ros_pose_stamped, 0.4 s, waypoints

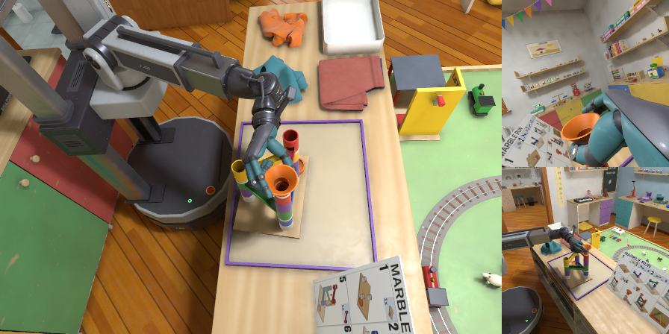R 573 -535 1046, 49 -77 -41, -74 -61 27, 48, tips 16 16 122, 24 86 123, 6 72 122, -8 28 65, -17 31 56. Base. Camera 607 -832 1662, -13 48 -87, 99 3 -14
pose: {position: {x: 0.5733, y: -0.5346, z: 1.0465}, orientation: {x: 0.788, y: -0.288, z: 0.432, w: 0.331}}
gripper: {position: 0.0483}
thumb: {thumb_x: 0.0156, thumb_y: 0.0156, thumb_z: 0.1218}
index: {index_x: 0.0239, index_y: 0.0859, index_z: 0.1231}
middle: {middle_x: 0.0059, middle_y: 0.0720, middle_z: 0.1223}
ring: {ring_x: -0.0081, ring_y: 0.0285, ring_z: 0.0650}
little: {little_x: -0.0171, little_y: 0.0313, little_z: 0.0560}
base: {forward: 0.0000, left: 0.0000, turn_left: 0.000}

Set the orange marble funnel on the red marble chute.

pose: {position: {x: 0.5733, y: -0.5344, z: 1.0455}, orientation: {x: 0.788, y: -0.288, z: 0.432, w: 0.331}}
gripper: {position: 0.0764}
thumb: {thumb_x: 0.0152, thumb_y: 0.0021, thumb_z: 0.1219}
index: {index_x: 0.0240, index_y: 0.1000, index_z: 0.1203}
middle: {middle_x: 0.0060, middle_y: 0.0928, middle_z: 0.1229}
ring: {ring_x: -0.0089, ring_y: 0.0304, ring_z: 0.0741}
little: {little_x: -0.0172, little_y: 0.0307, little_z: 0.0657}
base: {forward: 0.0001, left: 0.0006, turn_left: 0.000}
